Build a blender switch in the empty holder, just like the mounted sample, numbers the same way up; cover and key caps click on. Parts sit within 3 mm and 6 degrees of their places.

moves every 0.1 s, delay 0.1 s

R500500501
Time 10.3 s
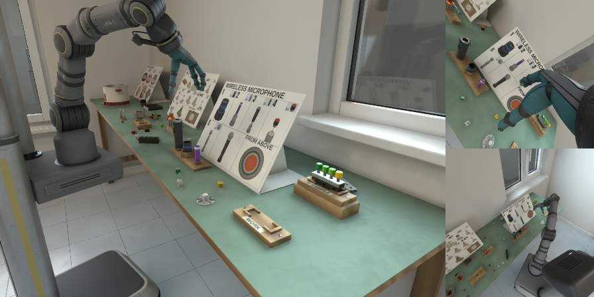C519 R475525443500600500569500572081t513490603i518589604m503590605e395494463

R504497506500501500500t500506501i500494501m500494500
R511494513500504500500t500511501i500489501m500488500
R521488525500508500500t500508501i500494501
R531483536500512500500t500505500i500496500m500495500
R537478545500516500500t500505501i500497500m500499500
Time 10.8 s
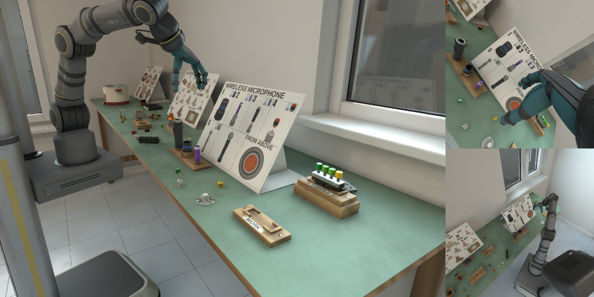C519 R478524446500600500572500569069t513498605i518580606m503580605e395494464

R541477550500519500500t501522500i500485501m500494500
R538478547500519500500t500502500i500498500m500498500
R532482539500517499500t501515499i500491500m500494500
R522487527500513499500t500490499i500506499m500502500
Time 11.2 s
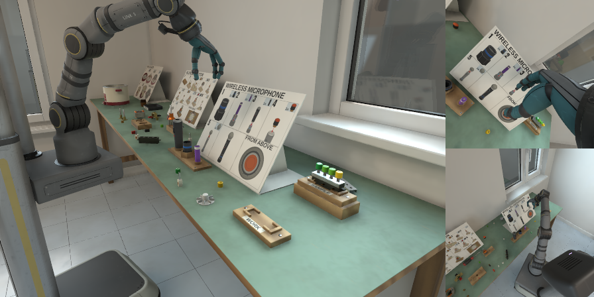C519 R490517460499600500583501555049t513511605i518571606m503575605e400495468

hold
hold
hold
R501499501
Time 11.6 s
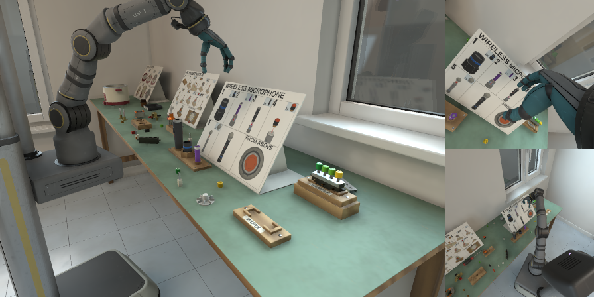C519 R495514467500600500589500545062t513502605i518577605m503577605e403496471

hold
hold
B499501499
B495508492
B488520480
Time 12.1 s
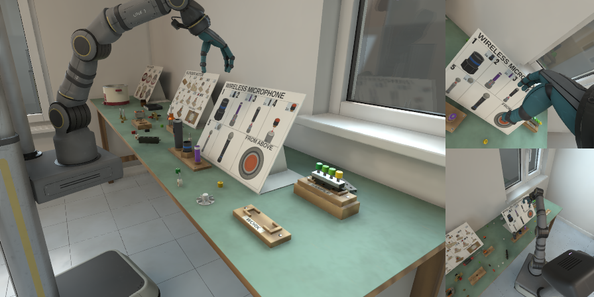C519 R495514466500600500589500545063t513502604i518577605m503577605e402496471

B481534467
B475545457
B471551450
B470553448
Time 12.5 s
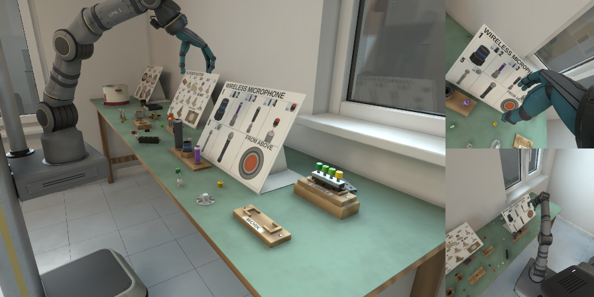C519 R474513457500600500594500534063t513502604i518577605m503577605e383496472

R500500500 B472550451
B476543458
B482532468
B489518481
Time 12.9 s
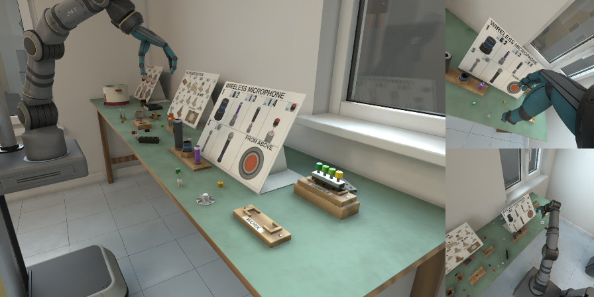C519 R451513449500600500597500523063t513501604i518577605m503577605e363496474

hold
hold
hold
hold
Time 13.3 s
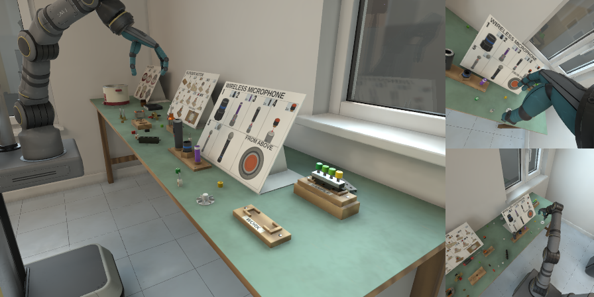C519 R450514447500600500598500522063t513501604i518577605m503577605e361496474

hold
hold
R498500513500505500500t500503500i500497500m500497500
R494500528500511500500t500509500i500492500m500492500
R489500550500520500500t500512500i500488500m500488500
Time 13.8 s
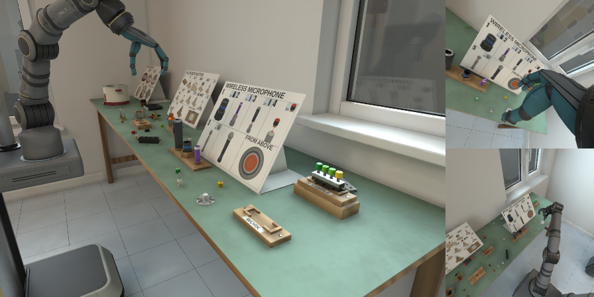C519 R450514448500600500598500521062t513502604i518577605m503577605e361496475

R485500566500527500500t500512500i500488500m500488500
R482500578500533500500t500505500i500497500m500498500
R481500585500537500500t501520496i500488498m500494498
R480499587500540500500t500501500i500497500m500497500
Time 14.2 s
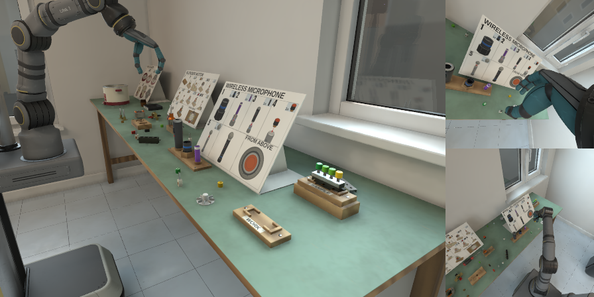C519 R445514466500600500600500495038t513514605i518565605m503565605e348488488

R481499588500542500500t500508499i500493499m500495499
R481503586500543500500t499494502i500502501m500499501
R481511584499543500500t499497501
R480526578499543499500
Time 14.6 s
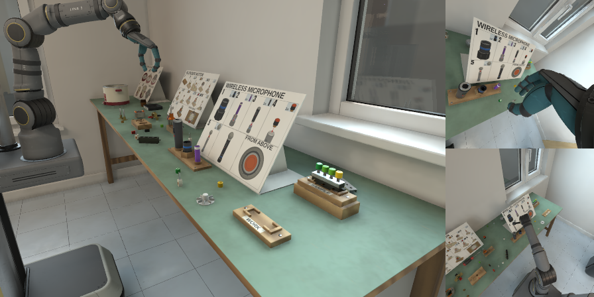C519 R439514493499600501588501453026t513521604i518559605m503561605e339486496

R479541570499542499500t500498500
R479557558500541499500i500501500
R480568546500540500500
R481577536500539500500
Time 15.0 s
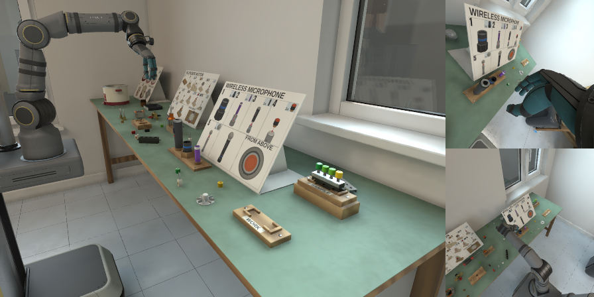C519 R431528519500600500554500416032t513517605i518561606m503562605e349488499

R482581529500537500500e541515510
R482584526500534500500
R482584523500531500500
R483580521500526500500
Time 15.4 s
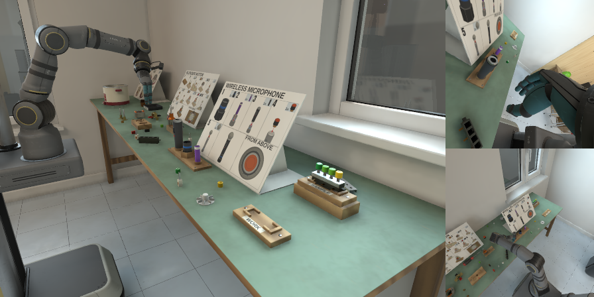C519 R426550527500600500521500402032t513517605i518562606m503562605e359492502

R485574518500522500500
R490559513500516500500
R494544508500510500500
R497525504
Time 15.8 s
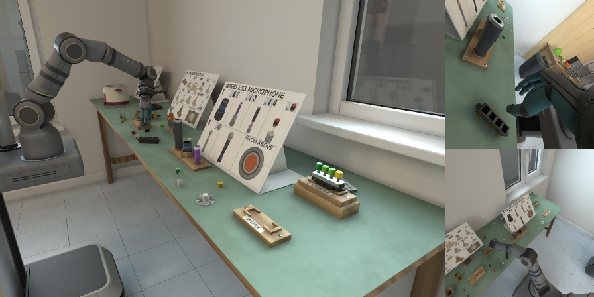C519 R421574534500600500496500400032t513517605i518562606m503562605e370499507

hold
R500504500
hold
hold
